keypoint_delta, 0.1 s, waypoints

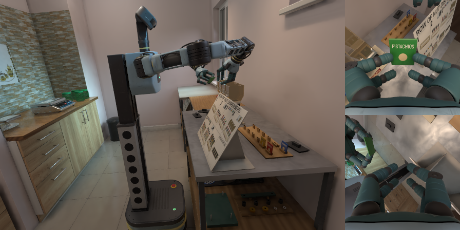R 279 153 1066, -38 79 47, 49 61 -63, 17, tips 19 -17 131, 19 17 131, -19 17 131, -19 -17 131. L 233 185 1203, 45 69 -56, -78 0 -63, 32, tips 19 25 109, 19 -23 109, -19 -20 107, -19 19 107. Base. Camera 494, -3 30 95, 100 9 0

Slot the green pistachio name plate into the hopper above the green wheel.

R520509540506492512503494512t500499499i500500500m500500500r500500500 L507493507505494500484494478t500497499i500505497m500500500r500500500 B500500500
